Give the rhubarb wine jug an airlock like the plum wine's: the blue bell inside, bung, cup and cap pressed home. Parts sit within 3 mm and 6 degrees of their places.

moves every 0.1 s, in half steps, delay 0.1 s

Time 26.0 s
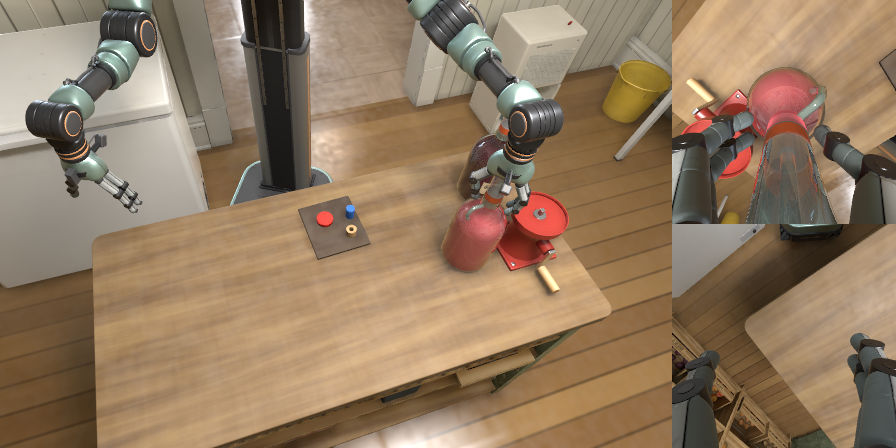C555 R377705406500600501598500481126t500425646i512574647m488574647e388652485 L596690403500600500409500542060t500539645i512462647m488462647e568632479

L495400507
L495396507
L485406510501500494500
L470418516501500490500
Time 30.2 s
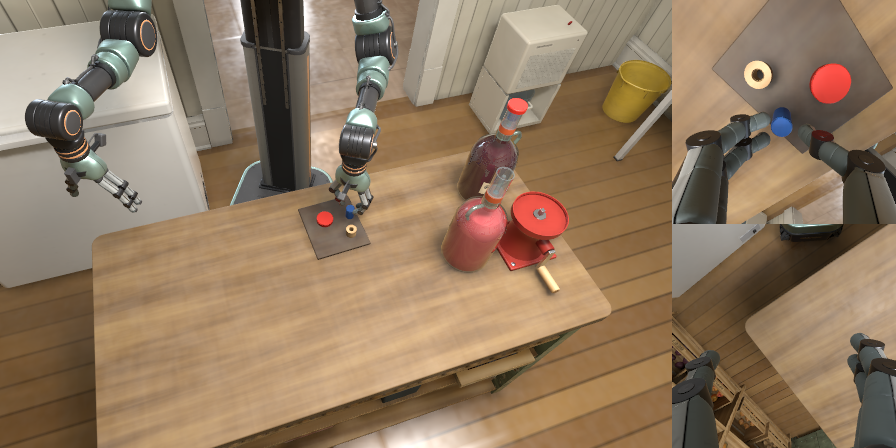C555 R376705407500600501598500481126t500425646i512574647m488574647e388652486 L519739431500600500409500542024t500521645i512480647m488481647e532671509

Lt500496500i500505500m500506500
Lt500496500i500505500m500506500
Lt500501500i500505500m500501499
Lt500498500i500501500m500503499
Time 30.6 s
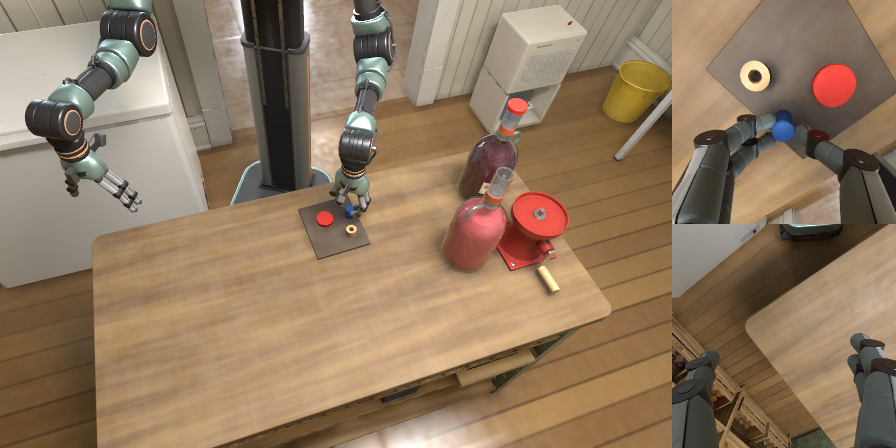C555 R376705407500600501598500481126t500425646i512574647m488574647e388652486 L519740431500600500409500542017t500519646i512484647m488485648e532671509

Lt500495498i500503498m500505498
Lt500490497i500504498m500507498
Lt500492497i500504498m500505498
L500494502m500505498
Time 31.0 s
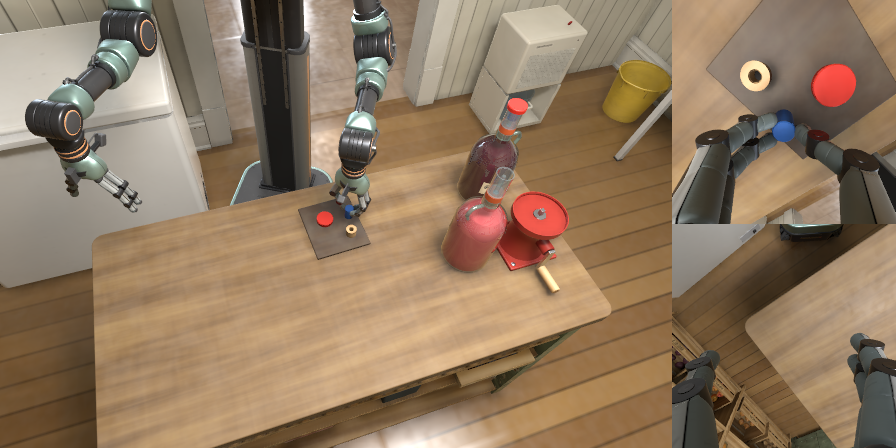C555 R376705407500600501598500481126t500425646i512574647m488574647e388652486 L519740431500600500409500542015t500518645i512485647m488486647e532671509

L502480502i500505498m500506498
L506462501500500498500
L520440498
L538424494
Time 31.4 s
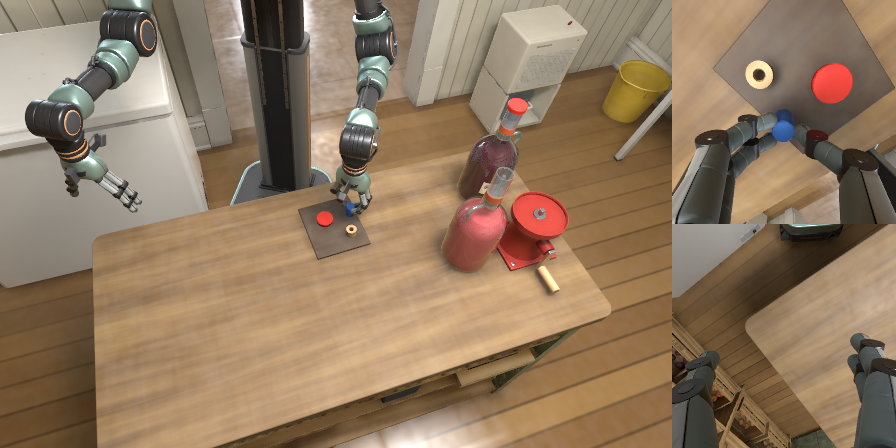C555 R376705407500600501598500481126t500425646i512574647m488574647e388652486 L520735431500600500409500542015t500518645i512485646m488486647e536670509

L555416488
L565418486502498498500t500493498
L571420486t500492497i500506498m500507498
L573420485504500498500
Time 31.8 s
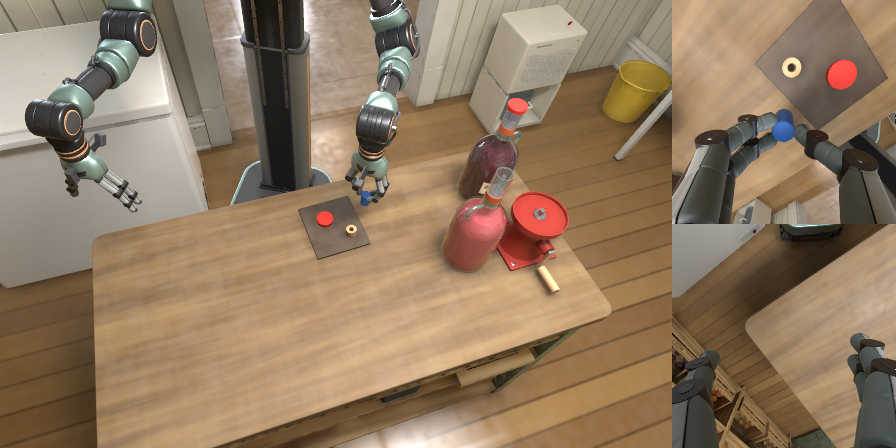C555 R376705407500600501598500481126t500425646i512574647m488574647e388652486 L532717428501600500409501542015t500518645i512485646m488486647e553661505

L569422486
L569416486504500498500
L567418486504500498500
L567420486504500500500
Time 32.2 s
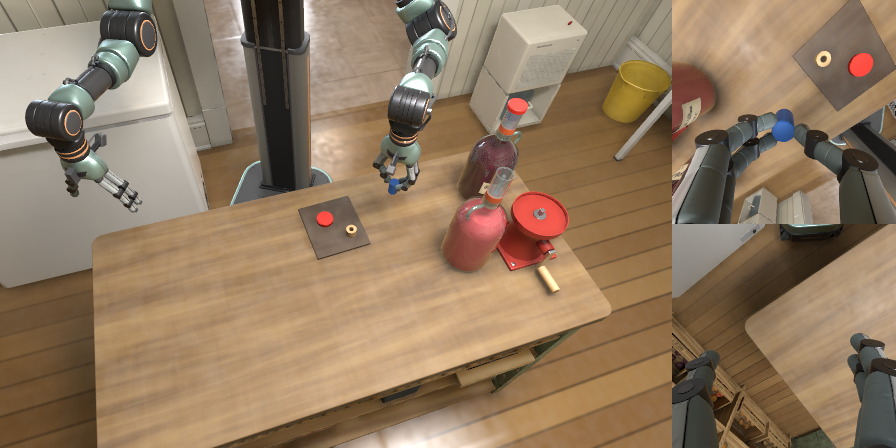C555 R376705407500600501598500481126t500425646i512574647m488574647e388652486 L548700425503600503409501542015t500518645i512485646m488486647e569645499

L569420488504500500500
L569418486504500498500
L569420486
L569420488504500500500
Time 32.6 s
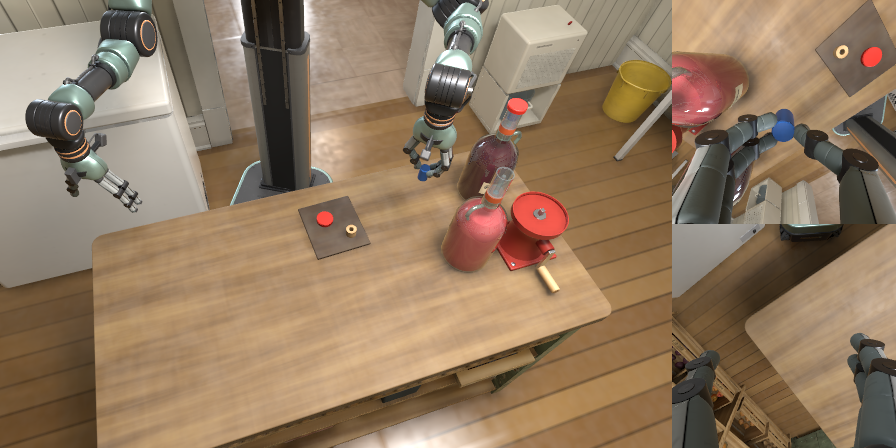C555 R376705407500600501598500481126t500425646i512574647m488574647e388652486 L563684421504600506409501542015t500518645i512485646m488486647e578628495

L569420488
L569422486
L571424484
L572428481
